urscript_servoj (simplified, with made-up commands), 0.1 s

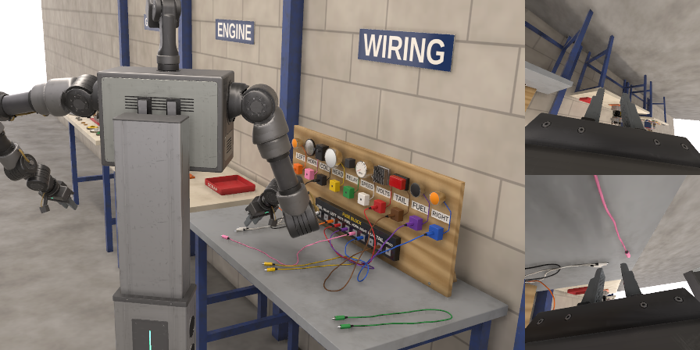R joints 1 21 -7 104 -60 -40 32, 462 -189 94, 46 48 -75, -72 69 0, 30. L joints 19 84 -84 110 20 -15 70, 383 487 137, 69 -18 -71, 26 97 0, 30. Torso joints 937. Base. Camera -1596 -484 865, 95 12 -27, 13 -99 3
right: servoj([0.0142, 0.3710, -0.1221, 1.8170, -1.0387, -0.7027, 0.5591])
right: rq_move(186)
left: servoj([0.3250, 1.4582, -1.4683, 1.9237, 0.3473, -0.2534, 1.2190])
left: rq_move(186)
set_torso([0.937])
set_base([0.000, 0.000, 0.0000])

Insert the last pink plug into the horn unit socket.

right: servoj([0.1114, 0.2985, -0.2221, 1.6871, -1.0154, -0.7206, 0.4631])
left: servoj([0.3246, 1.4584, -1.4684, 1.9237, 0.3482, -0.2528, 1.2187])
set_base([0.000, 0.000, 0.0001])
